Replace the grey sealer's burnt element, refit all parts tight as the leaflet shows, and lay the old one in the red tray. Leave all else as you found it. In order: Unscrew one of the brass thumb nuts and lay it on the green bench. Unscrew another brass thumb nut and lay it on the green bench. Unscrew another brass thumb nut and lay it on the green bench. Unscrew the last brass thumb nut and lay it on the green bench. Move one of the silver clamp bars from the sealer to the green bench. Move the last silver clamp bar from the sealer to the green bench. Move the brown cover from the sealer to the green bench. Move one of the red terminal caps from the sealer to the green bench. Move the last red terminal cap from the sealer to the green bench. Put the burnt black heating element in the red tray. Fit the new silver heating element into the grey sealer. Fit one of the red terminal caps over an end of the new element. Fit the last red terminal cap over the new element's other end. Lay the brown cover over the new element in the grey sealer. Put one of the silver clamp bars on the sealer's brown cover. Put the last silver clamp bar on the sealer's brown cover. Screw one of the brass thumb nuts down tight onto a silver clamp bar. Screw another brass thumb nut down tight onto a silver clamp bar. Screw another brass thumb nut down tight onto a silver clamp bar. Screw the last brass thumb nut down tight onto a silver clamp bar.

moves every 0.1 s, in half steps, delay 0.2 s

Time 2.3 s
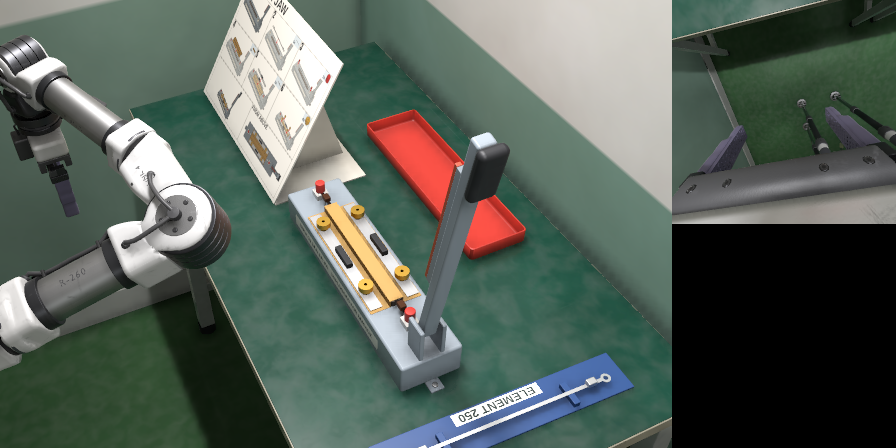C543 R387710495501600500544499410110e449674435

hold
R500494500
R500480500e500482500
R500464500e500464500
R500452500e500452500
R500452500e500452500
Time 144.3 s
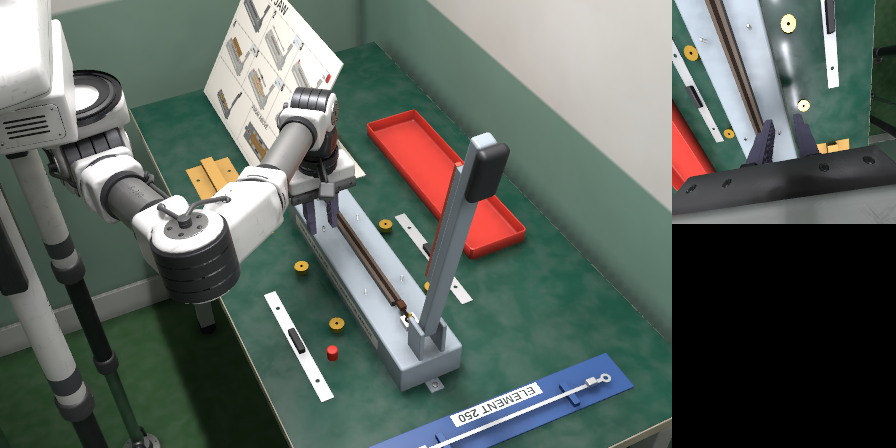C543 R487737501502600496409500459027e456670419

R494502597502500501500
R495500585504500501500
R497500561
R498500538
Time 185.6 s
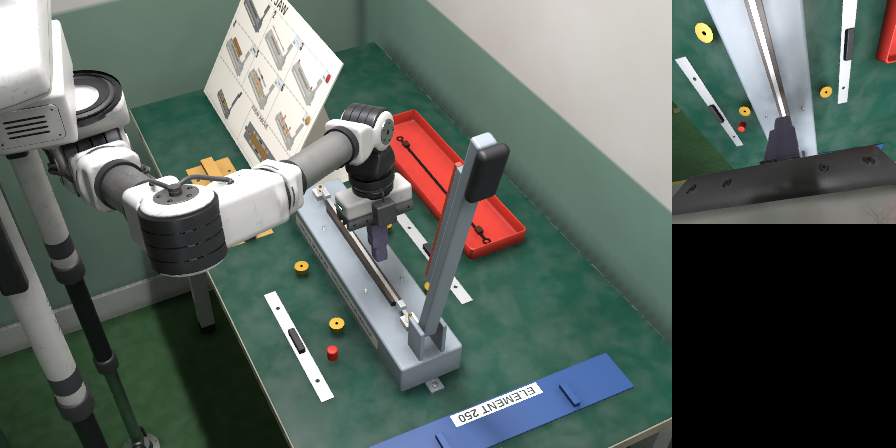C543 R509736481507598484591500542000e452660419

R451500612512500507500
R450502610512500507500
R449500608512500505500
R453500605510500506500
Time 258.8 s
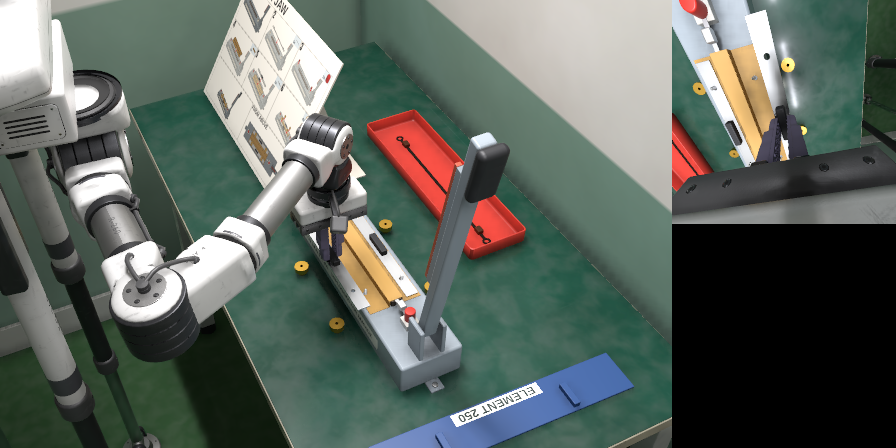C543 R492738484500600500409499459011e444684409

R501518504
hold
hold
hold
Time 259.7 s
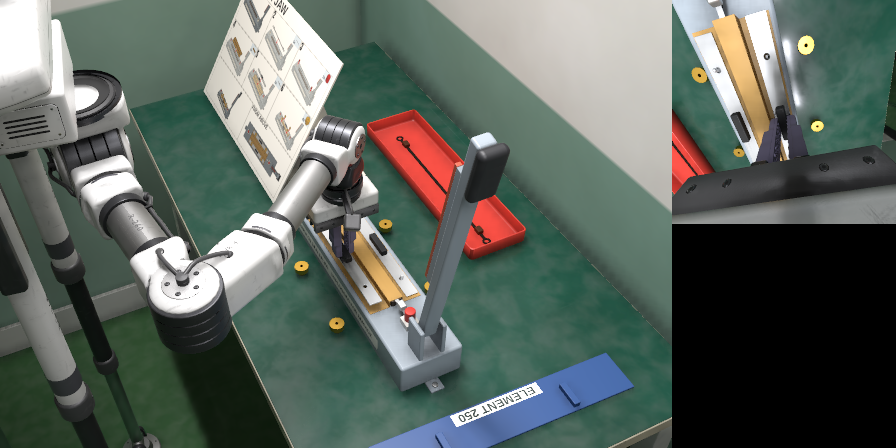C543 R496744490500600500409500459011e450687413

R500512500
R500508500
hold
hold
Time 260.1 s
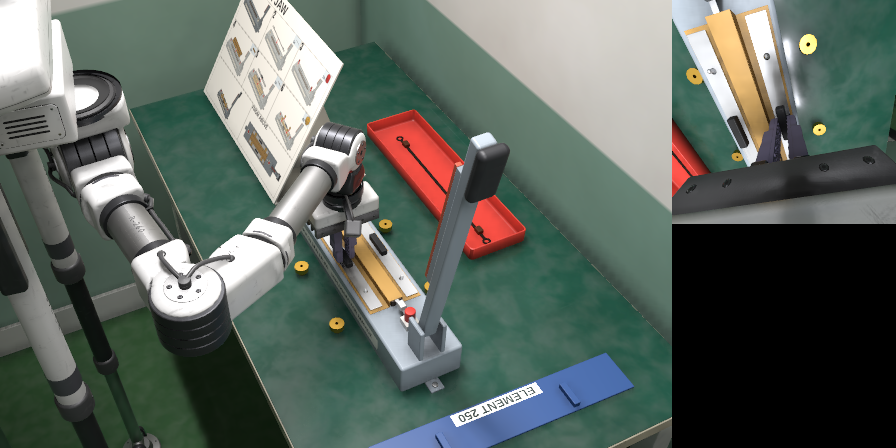C543 R496747490500600500409500459011e450688413

R500502500500500500510
R500502500500500500506
hold
hold
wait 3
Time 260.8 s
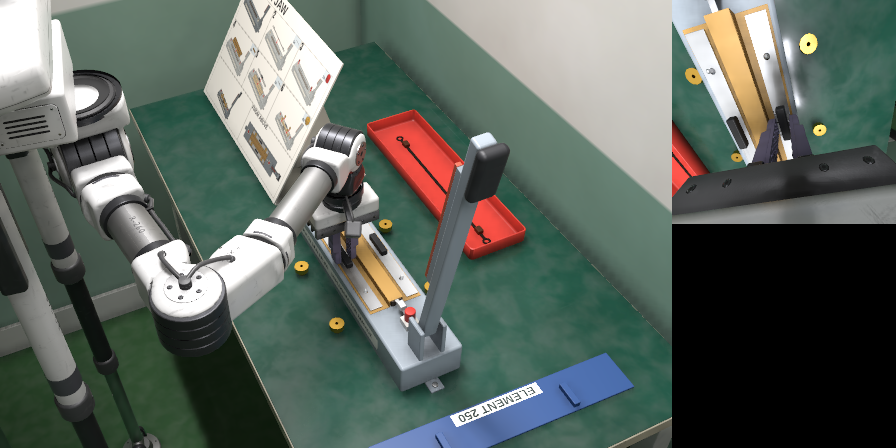C543 R496747490500600500409500459017e450689413

hold
R500488500
R501474502500496500500
R508454514500474500500
R519446532500448500515
R536462562500430500500e567488547
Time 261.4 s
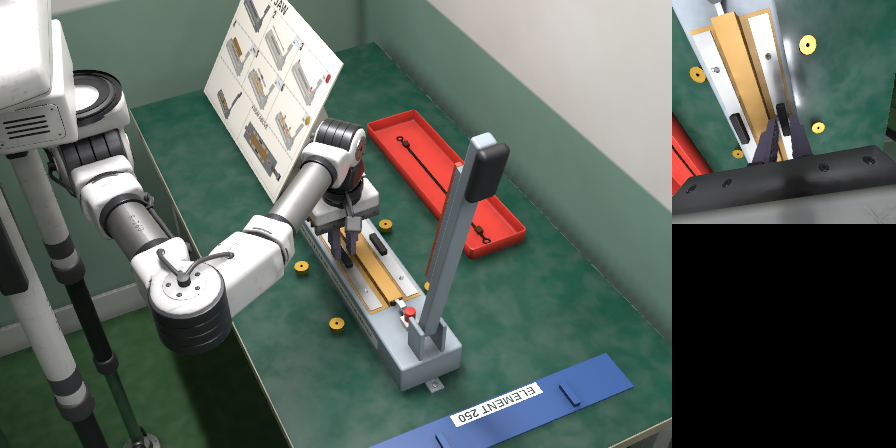C543 R496744490500600500410500457017e450687413

R552486587500424500500e587500567
R560500602500422500500e597504585
R559506600500420500500e587506586
R555528591500412500500
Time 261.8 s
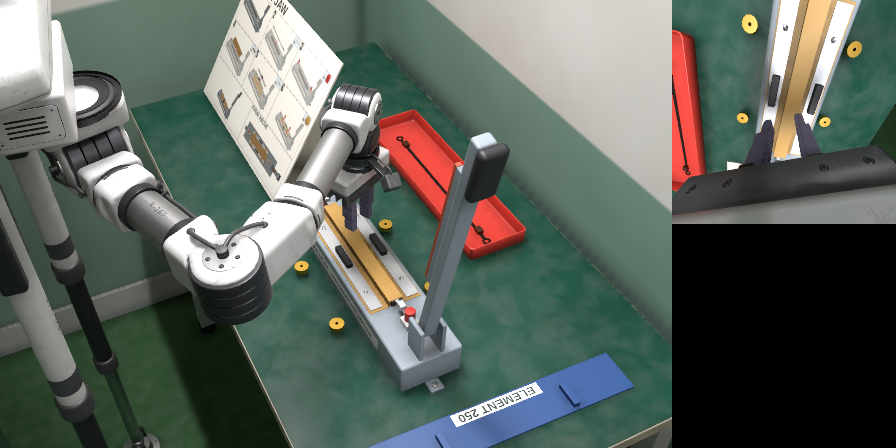C543 R505737504500600500441500420032e462684422

R546556574501406498500
R528578546501414498500
R512582520501430498500
R501566502500454500500
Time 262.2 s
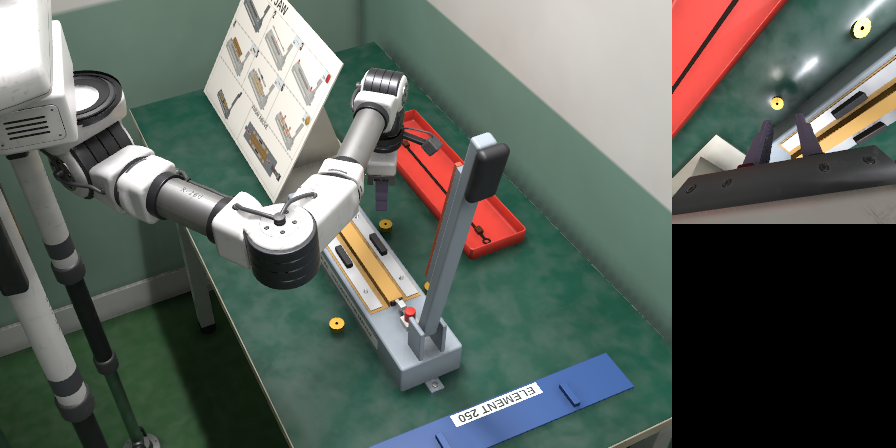C543 R515744521500600500499500400032e478687438

R499542498500472500500
R500520500
R500506500500496500500
hold
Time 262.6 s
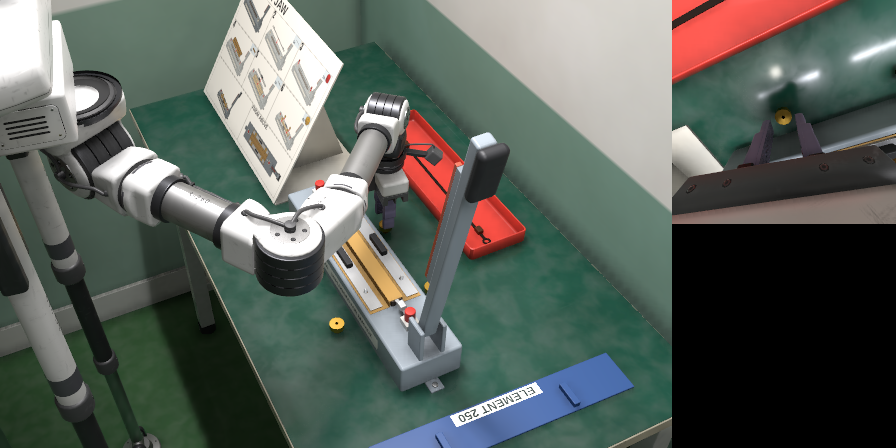C543 R516756522500600500529500404032e479693441

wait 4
R500508500
R502514501
R502518501
R502516501
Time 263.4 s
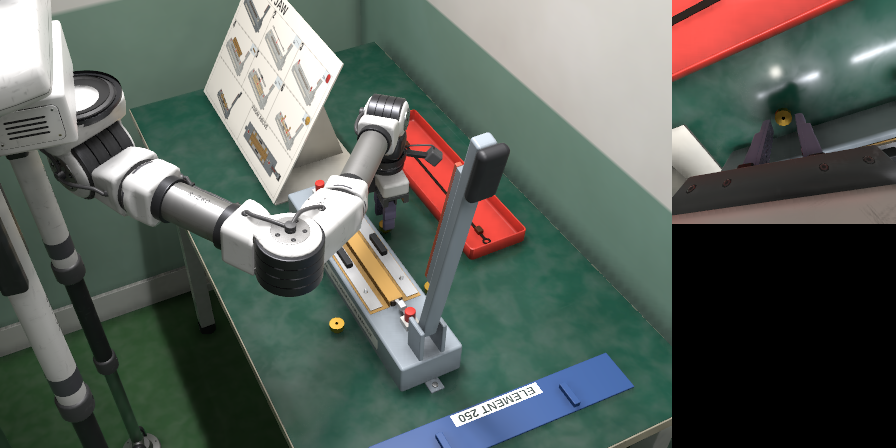C543 R516757522499600500529500404032e479694441

R500510500
R500504500
hold
R500500500500500500486
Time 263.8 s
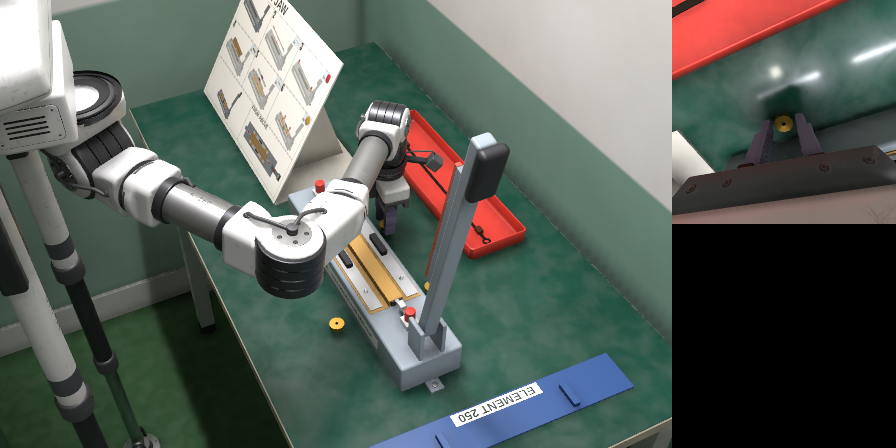C543 R516760522499600500529500404032e479695441

hold
hold
hold
hold
hold
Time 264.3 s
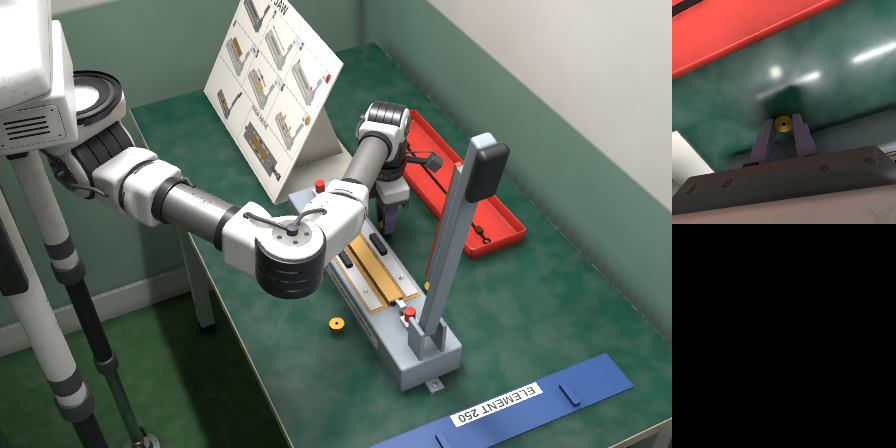C543 R516760522499600500529500404024e479695441

R500500500500500500494
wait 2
R500488500500496500500
R500472500500488500500
R500446500500470500500
R498424499500452500500e498466494
R490406494500432500500
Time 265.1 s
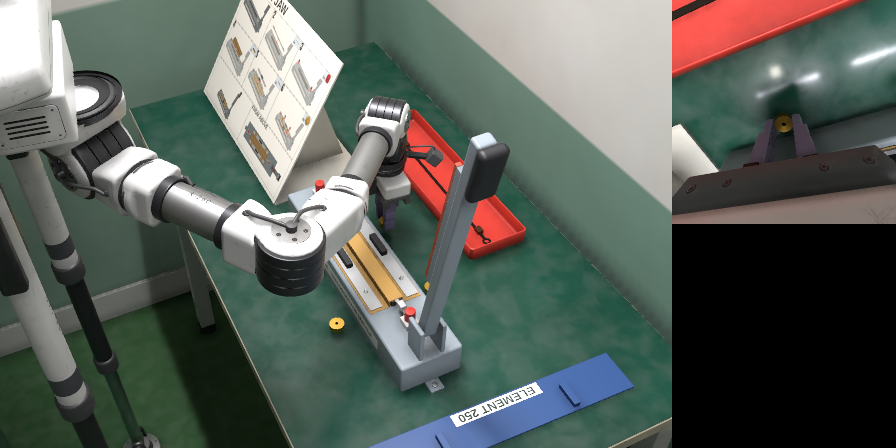C543 R516756522499600500534500406024e479694441

R478404488502420499500
R456432477500422500500
R439468467500434500500
R446494472500452500500
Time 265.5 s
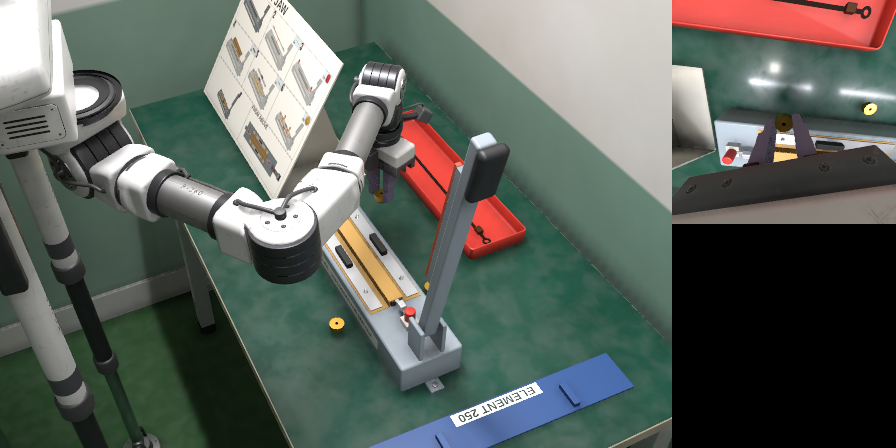C543 R513738521500600500574500433024e478686439

R465500481501470502500
R483502492
R495502497500496500500
hold
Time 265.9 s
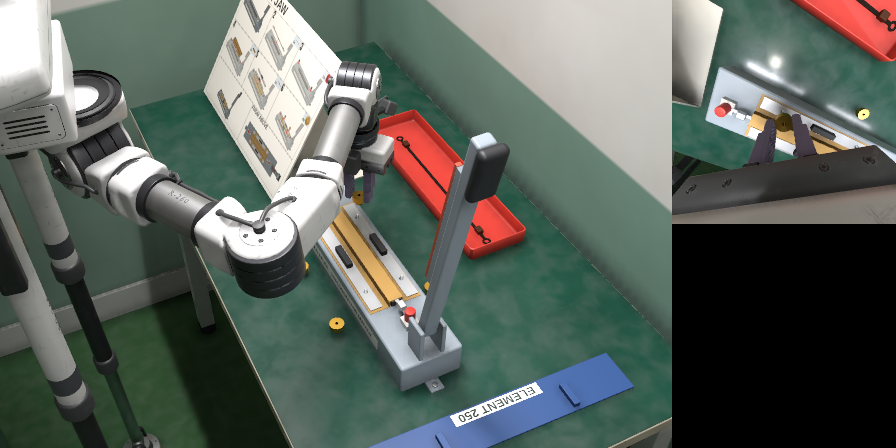C543 R503736516500600500591500459024e473684432

hold
R500500500
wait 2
R500512500500502500500
R499524498500504500500
R499532498500504500500
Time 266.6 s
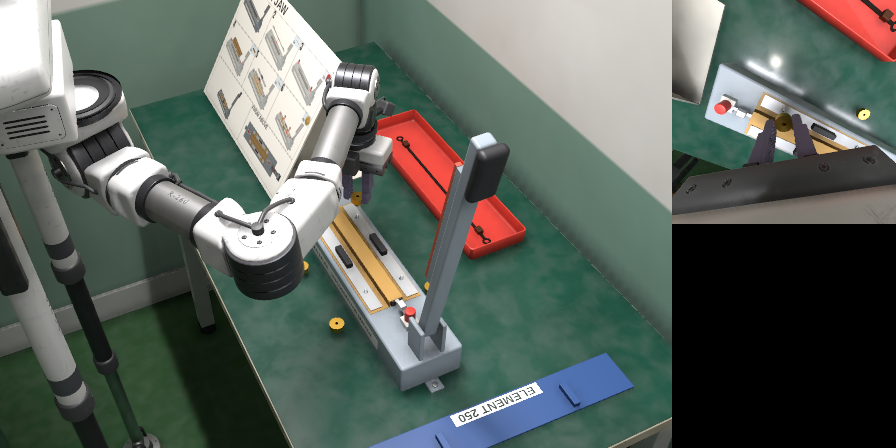C543 R503737515500600500591500459024e472684431

R500530500
R500526500
R498518501
hold
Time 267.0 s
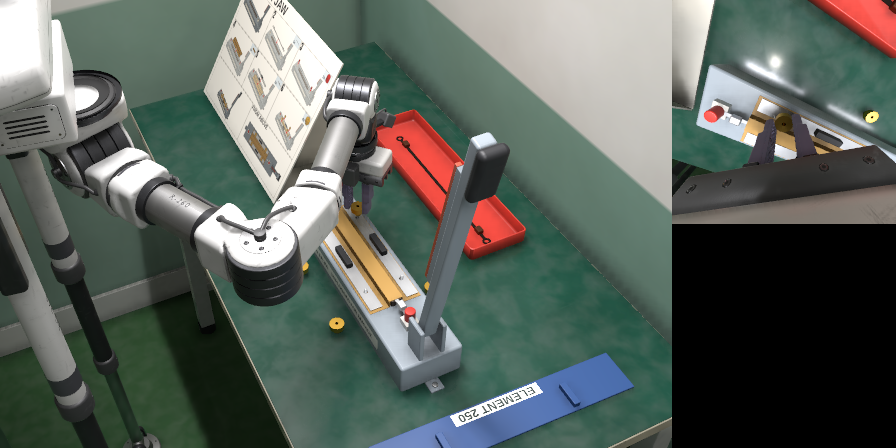C543 R503743515500600500590500457024e472687431

R500504500
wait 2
R500504500500546500500
R499504498498594501500e499506498
R499504498499618502500
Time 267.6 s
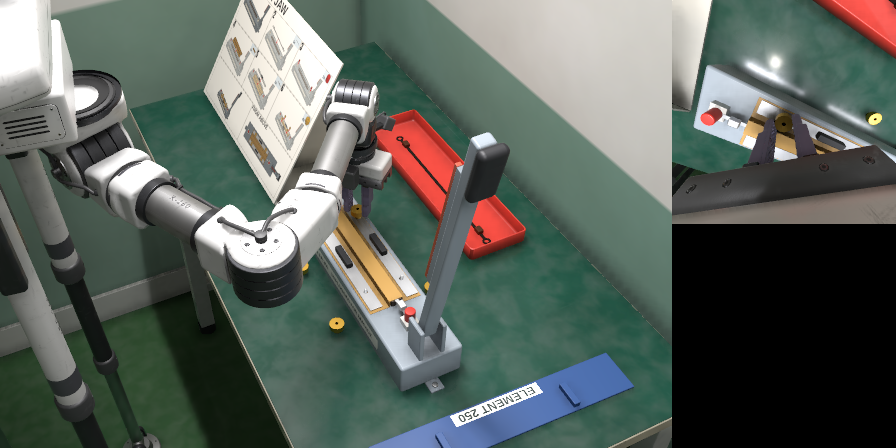C543 R503744515500600500590500457024e472688431

R500504500501620502500
R500500500501622502500
R499496498501614502500
R499494498500574500500
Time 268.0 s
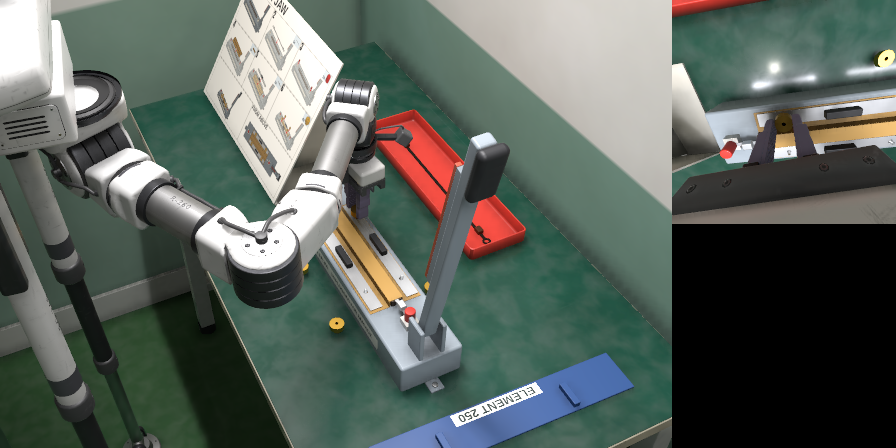C543 R503744515500600500540500408024e472688431

R499494498500530500500
hold
hold
R499498498500546500500e500504500
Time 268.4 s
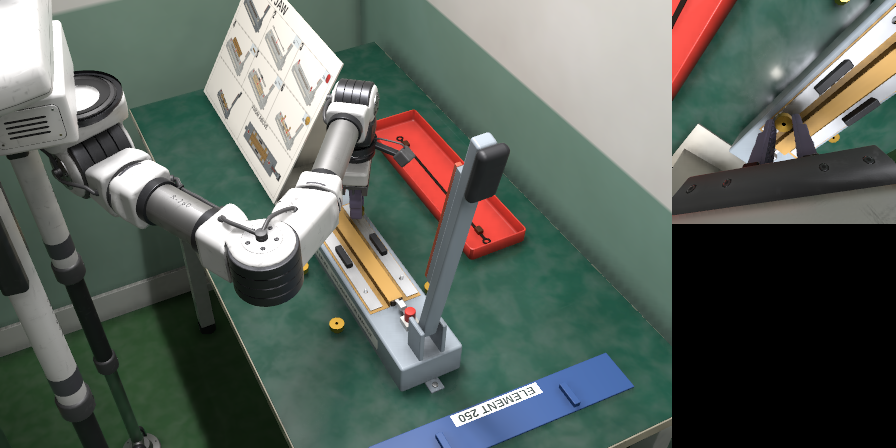C543 R503744516500600500487500401024e472687431

R499500498500592500500
R499500498500618500500
R499500498501620502500
R499500496501620502500
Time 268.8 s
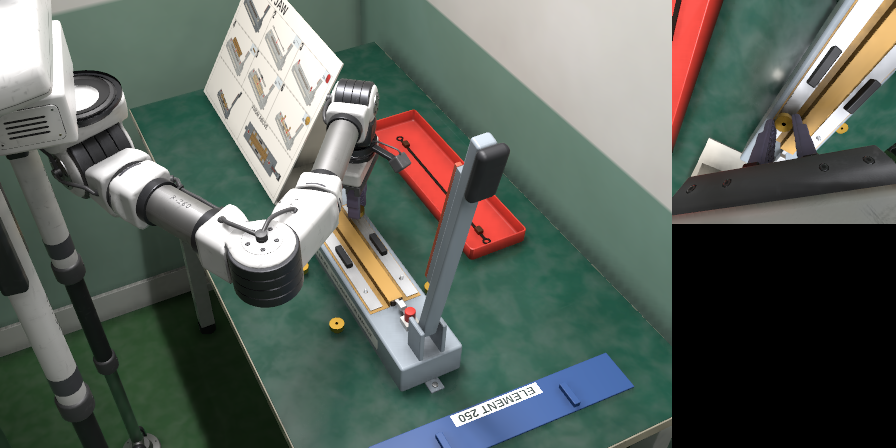C543 R503744516500600500458500409024e472688431

R499500496499618502500e499502498
R497500497499618502500
R497500497499620502500
R497500497499620502500
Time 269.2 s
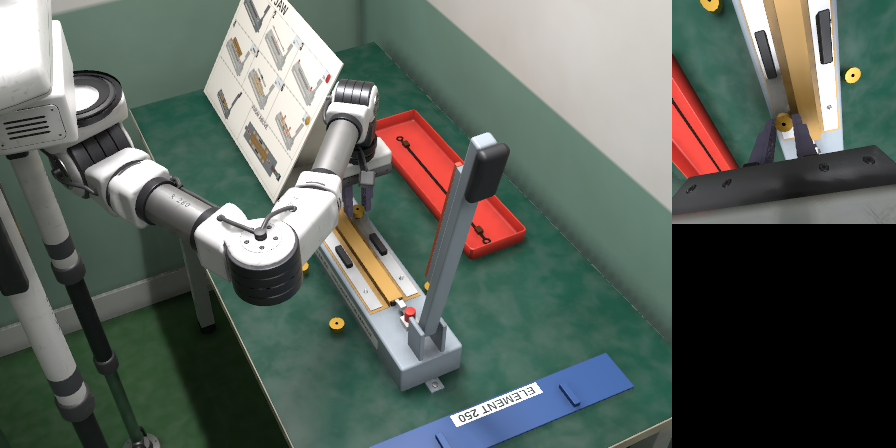C543 R503744516500600501405501470024e472687431

R497500497499620502500
R497500497499620502500e499498498
R497500497501620504500
R495500497501620504500
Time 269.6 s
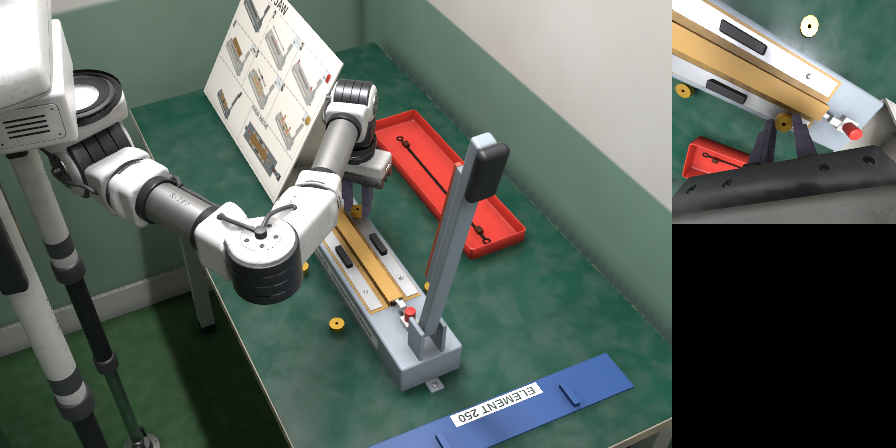C543 R503744516501600500414501551024e472686431

R495500497501618504500
R495500497501618504500e500504500
R495500497501620504500
R495500497501620502500
